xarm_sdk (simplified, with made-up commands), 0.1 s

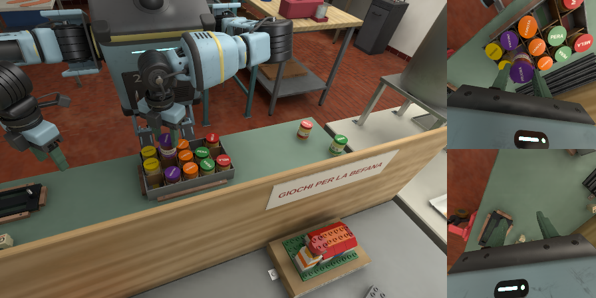R 409 -328 163, 1 0 -100, 70 71 0, 61. L 409 -48 155, 0 0 -100, 71 71 0, 44. Base. Camera 917 -95 631, -64 28 -72, 35 94 6
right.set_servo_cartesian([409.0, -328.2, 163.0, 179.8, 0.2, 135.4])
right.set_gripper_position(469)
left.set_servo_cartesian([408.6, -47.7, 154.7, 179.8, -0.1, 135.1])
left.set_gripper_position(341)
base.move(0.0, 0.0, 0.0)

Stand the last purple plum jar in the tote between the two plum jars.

right.set_servo_cartesian([408.8, -327.6, 156.5, 180.0, 0.3, 135.4])
left.set_servo_cartesian([408.1, -50.5, 145.6, 179.9, 0.0, 135.1])
left.set_gripper_position(266)
base.move(0.0, 0.1, 0.0)
